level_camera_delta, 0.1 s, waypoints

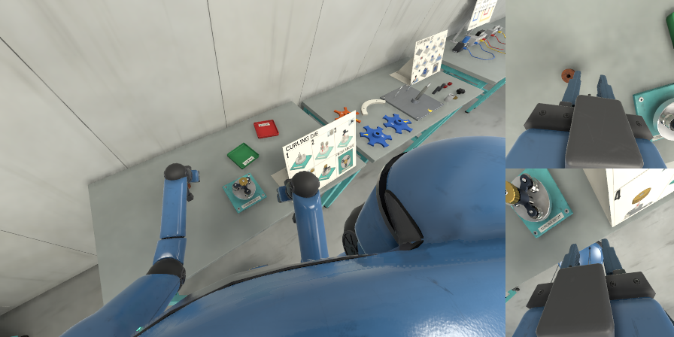R 129 661 319, -6 96 29, 98 0 20, 44. L -281 753 456, -5 90 44, 99 0 11, 34. Base. Camera 820, 0 82 57, 100 0 0

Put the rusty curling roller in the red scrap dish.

R500500500 L465500495500493500519 B500500500
